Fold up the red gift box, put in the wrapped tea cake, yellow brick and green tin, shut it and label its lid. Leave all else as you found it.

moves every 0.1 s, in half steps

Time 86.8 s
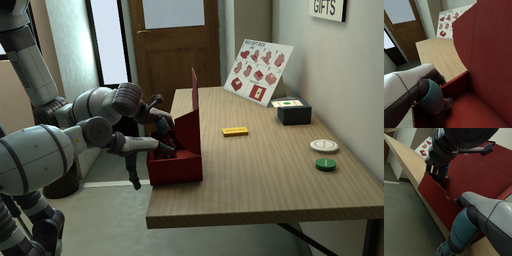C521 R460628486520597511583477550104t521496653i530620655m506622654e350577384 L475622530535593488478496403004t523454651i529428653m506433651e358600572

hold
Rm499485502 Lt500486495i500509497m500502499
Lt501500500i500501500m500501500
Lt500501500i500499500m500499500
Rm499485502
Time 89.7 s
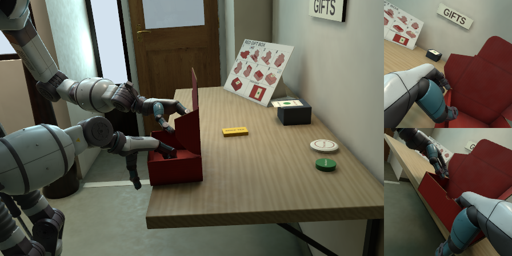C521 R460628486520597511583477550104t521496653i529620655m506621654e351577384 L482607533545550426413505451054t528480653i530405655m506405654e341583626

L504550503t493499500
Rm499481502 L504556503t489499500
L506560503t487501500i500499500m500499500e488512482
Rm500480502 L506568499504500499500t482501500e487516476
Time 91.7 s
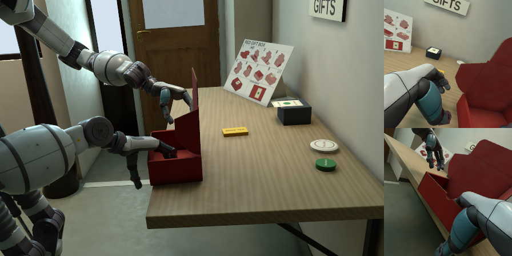C521 R461628486521597511583476550102t521496653i530619655m506618654e350577384 L484603551520569431405497469054t511480652i530406654m506405655e363550657

Rm500478502 L562486533517536508500t511497501i500502500m500501500e582422524
L581484513510538503500t505491500i500506499m500503499e581458495
L588486504506538501500t502500501i500501500m500501500e587468484
Rm499478502 L590486494502538500500t501501500i500498500e590474474
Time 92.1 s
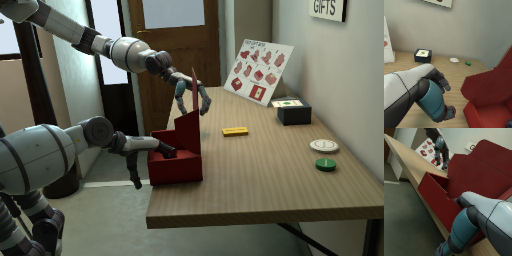C521 R461627486521597511583476550102t521496653i530619655m506619654e351577384 L496599555501575434400496493046t521474653i530409654m506407654e379539658

L589486482498538498500t500503500
L570490461492530499500
L529502439486516500500
L485512437484504502500
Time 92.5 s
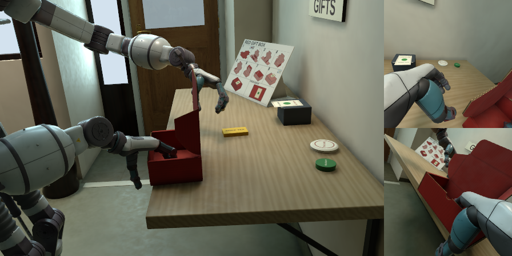C521 R461627486521597511583476550102t521496653i530619655m506619654e350577384 L508596547488572432401497515050t521477653i530406654m506407655e393540650

Rm500479502 L451516461486500502500
L436514481488498502500t500499500
L432518478488500502500t502496500i500502500m500502500e458502522
Rm499479502 L445516474490500503500t501501501m500501500
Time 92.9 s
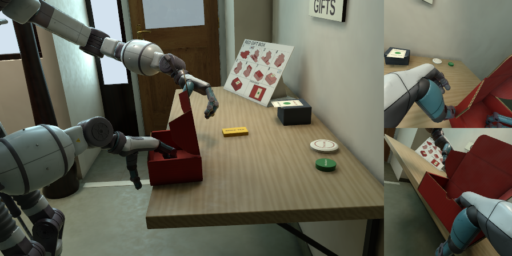C521 R460627486521597511583476550103t521496653i530619655m506619654e350577384 L496597541488565425401498514045t521472652i530407654m506407655e387542652

Lt501504501i500501500
Rm499480502 L493508493498500502500t501507501
Lt501507501
hold
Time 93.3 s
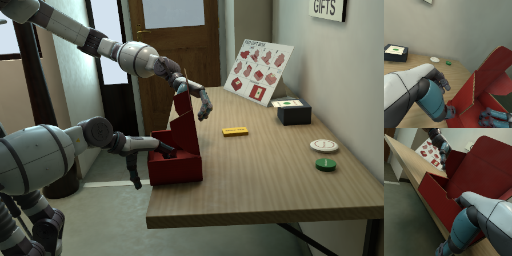C521 R460628486521597511583476550103t521496653i530619655m506619654e350577384 L492598539487563424401498515047t521475653i530408654m506408655e384542653

L505506497t501501500m500501500
L495498479496500501500t501499500
Rm500480502 L484488457492500503500t501492499i500504500m500502500
L484480439490500503500t502482497i500510499m500505499
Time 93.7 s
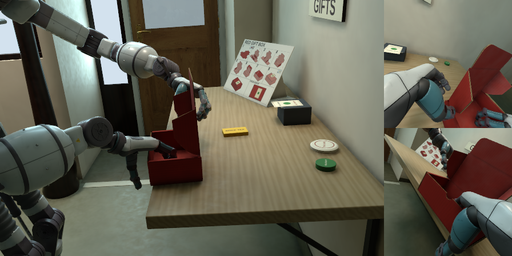C521 R460628486521597511583476550103t521496653i530619655m505619654e350577384 L491596535487561422401498515044t520474653i530409654m506409654e384543653

L495476435492500503500t504475494i500515497m500508498
L507476438t505473492i500518495m500509497
Rm501481502 L511472437496500501500t509468490i500524494m500509497
Rm502484503 L515476437t508468490i500523495
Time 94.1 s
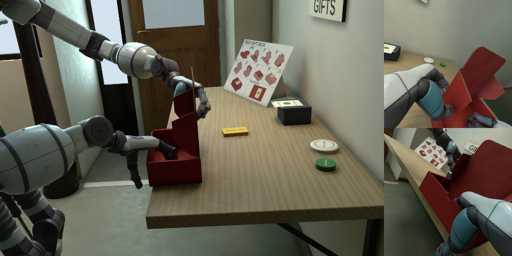C521 R461627485522597511583475550101t521496653i530619655m503615653e350577384 L491592525488558420401497513036t516469652i529411654m505414652e388546649

Ri499500500m503486504 L516484442i500522495
Rm503489505 L514488458
Rm504490505 Lt508472492i501517496m501507500
Rm506490505 L494496487t503488498i501507499m501503500
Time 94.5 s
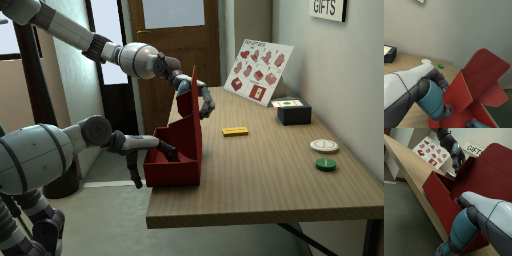C521 R461626485523597510584475548101t521496653i529621654m501615653e349577384 L494590520488559420401498513035t515469652i528412654m505414652e391548645

Rm507491505 L488496498t500501500i500501500m500501500
Ri501498501m508492506 L485494508i500500499m500500499
Rm506493505 L486494516t504501500i500500499
Rm505492504 L494498540t503500500i500499500m500499500e486474526
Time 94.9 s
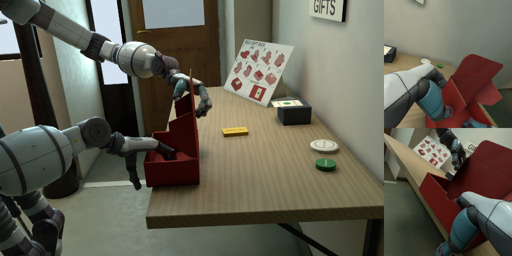C521 R460627485522597511584476548102t521496653i530619655m506618655e349577385 L491588522487558419401498514039t514471652i528411653m504412652e389546648

Ri500500499 L500508555t502502500i500498501m500499500e482472530
Rm504491503 L498506574t503506500i500494500m500495500
Ri500501500m503492503 L483506580t505511500i501492500m501491501
L483504560t505509501m501493502
